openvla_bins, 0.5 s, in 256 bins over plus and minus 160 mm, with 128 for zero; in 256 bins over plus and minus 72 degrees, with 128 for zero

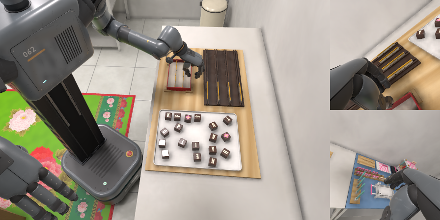R -224 138 440, 3 56 83, 82 45 -34, 96, tips 17 -13 122, 29 106 123, 6 107 125, -18 107 121. L 128 -162 1073, 4 56 83, -100 -4 7, 16, tips 17 -30 123, 25 -64 125, 6 -63 124, -13 -40 66. Camera 890, -3 -56 -83

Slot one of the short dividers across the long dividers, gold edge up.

128 128 128 128 128 128 255 128 128 128 128 128 128 128 128 128 128 128 128 177 165 114 130 127 128 44 128 128 128 128 128 128 128 128 128 128 128 129
